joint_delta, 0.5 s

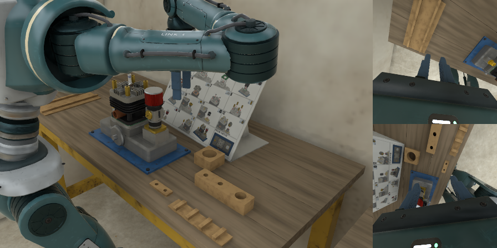R joints 94 63 -83 135 99 -96 133, 314 -217 291, 0 -1 -100, -87 -50 0, 70. L joints 104 99 -98 115 -89 95 -151, 315 471 261, 1 -1 -100, 23 -97 1, 22. Torso joints 435. Base. Camera -237 -821 619, 61 65 -46, 73 -69 0

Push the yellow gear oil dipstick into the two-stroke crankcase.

R426641468503414553355500 L500500500500499500501500
